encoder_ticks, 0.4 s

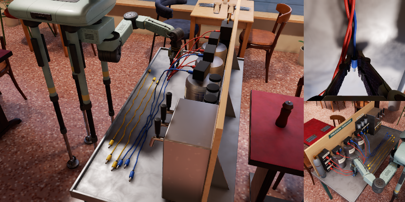R joints -96 99 86 122 -95 -93 -109, 558 258 21, -3 11 -99, -99 11 4, 15. Torso joints 570. Base. Camera 877 -1232 922, -24 75 -62, 95 30 0
958,3175,3027,3431,972,992,804,15,570,0,0,2048

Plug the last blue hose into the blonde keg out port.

943,3215,2947,3424,901,951,878,0,570,0,0,2048
